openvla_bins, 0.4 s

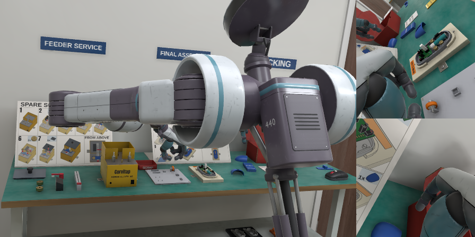R 350 106 1955, 11 98 16, 14 -18 97, 40, tips 21 16 153, 21 100 155, 9 54 93. L -26 188 1670, -15 89 43, -90 5 -43, 3, tips 24 -41 133, 27 -75 136, 9 -54 93. Base. Camera 563, 9 -98 -19

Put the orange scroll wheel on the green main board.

128 128 128 128 128 128 87 128 128 128 128 128 128 128 128 128 128 131 127 128 128 128 6 128 128 128 128 128 128 128 128 128 128 128 128
